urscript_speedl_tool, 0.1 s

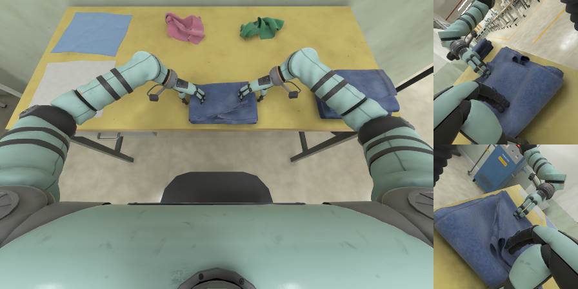R 138 505 369, -14 99 0, -99 -14 0, 66, tips 13 0 104, 18 79 105, 4 79 105. L -94 509 359, 13 99 0, -99 13 0, 52, tips 13 -7 104, 17 -72 106, 4 -72 105. Base. Head 0 63. Camera 1326, 0 95 32, 100 0 0

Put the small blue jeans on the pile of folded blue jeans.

speedl(in_tool([0.001, 0.007, 0.004, 0.00, 0.00, 0.00]), a=5) # right
rq_move(62) # right
set_thumb([-0.001, 0.049, 0.000]) # right
set_index([-0.001, -0.035, -0.002]) # right
set_middle([0.000, -0.046, -0.003]) # right
speedl(in_tool([0.000, 0.000, 0.000, 0.00, 0.00, 0.00]), a=5) # left
rq_move(101) # left
set_thumb([-0.001, -0.044, 0.000]) # left
set_index([0.004, 0.009, -0.011]) # left
set_middle([-0.005, 0.042, -0.005]) # left
set_base([0.000, 0.000, 0.00])
set_head([0.00, 0.00])
